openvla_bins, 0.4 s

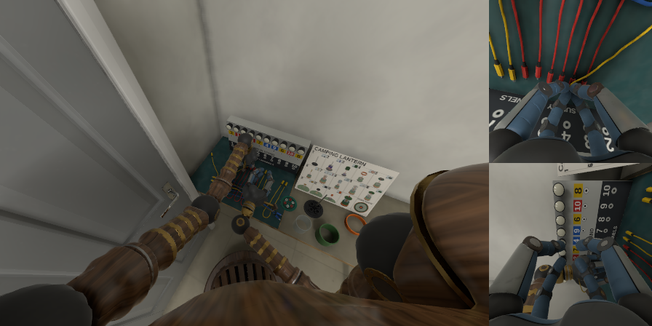R 106 59 853, 44 -73 52, -64 16 76, 36, tips 0 -28 179, 28 0 179, 0 28 178, -27 0 179. L 26 6 1113, 8 44 89, -82 53 -19, 1, tips 0 11 179, 14 -2 180, 0 -10 179, -14 0 178. Base. Head -10 54. Camera 946, 0 -58 -81

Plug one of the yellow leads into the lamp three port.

128 128 128 128 128 128 47 128 128 128 128 128 128 128 128 128 128 128 128 113 123 125 127 132 137 0 128 128 128 128 128 128 128 128 128 128 128 128 128 128 128 128 128
